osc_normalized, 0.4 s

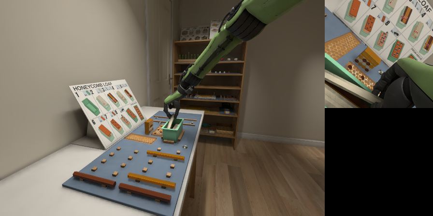R 80 -805 96, -16 -12 -98, 73 -68 -4, 9, tips 15 35 124, 23 59 126, 6 60 125, -10 44 55. Base. Camera 422 -135 330, -38 -89 -25, -92 39 -1

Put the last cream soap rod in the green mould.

[0.012, 0.029, -0.019, -0.013, 0.063, -0.001, 1.00, 0.000, 0.000, 0.000, 0.000, 0.000, 0.000, 0.000, 0.000, 0.000, 0.000, 0.000, 0.000, 0.000, 0.000, 0.000]
